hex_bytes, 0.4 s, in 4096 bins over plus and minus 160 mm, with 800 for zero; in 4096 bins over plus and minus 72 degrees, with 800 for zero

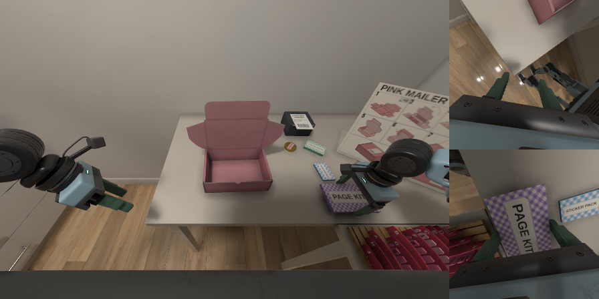R 416 477 218, 0 100 0, 0 0 100, 98. L -262 373 164, 43 90 3, 67 -29 -69, 60. Base. Head 0 48. Camera 516, 0 74 67, 100 0 0

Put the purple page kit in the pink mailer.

82F80E68B800800800352800800800800800800739800800800800800
